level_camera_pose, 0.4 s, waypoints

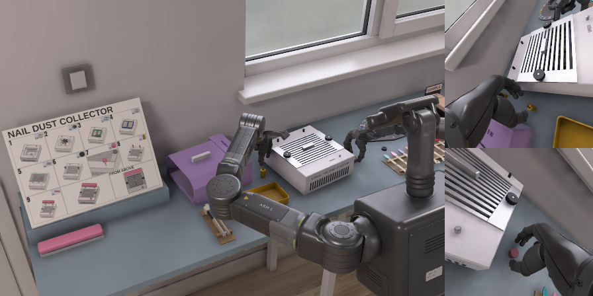R 467 1073 1486, 0 100 -1, -43 0 90, 40, tips 15 20 124, 24 74 125, 6 75 126, -10 40 66, -21 39 60. L 126 1017 1397, 0 100 0, -33 0 -94, 35, tips 15 -22 124, 24 -71 125, 6 -72 125, -10 -41 66, -21 -39 60. Base. Camera 1099, -1 57 82, 100 2 0
R617768622500600499457500590040t500500500i500500500m500500500r500500500l500500500 L531754599500600500467500406035t500500500i500500500m500500500r500500500l500500500 B500500500

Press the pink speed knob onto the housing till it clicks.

R617771621t500501500m500499500 L532754599l500500499
